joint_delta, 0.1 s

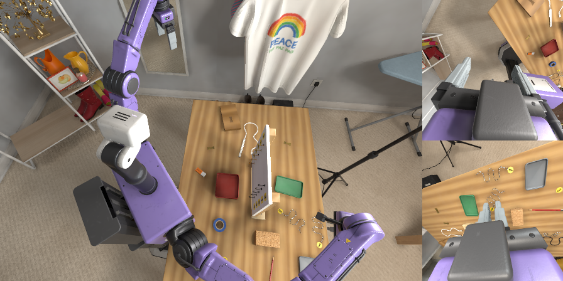R joints 136 64 53 76 72 109 -163, 553 -480 996, 17 2 -98, -69 -71 -14, 14. L joints 169 5 -32 50 74 -162 41, 392 436 1292, 0 0 -100, 0 -100 0, 94. Torso joints 628. Base. Camera 132 -280 1831, 25 38 -89, 83 -55 0

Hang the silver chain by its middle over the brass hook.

R391455498443526405519500 L500500500500500499501500 B500500500
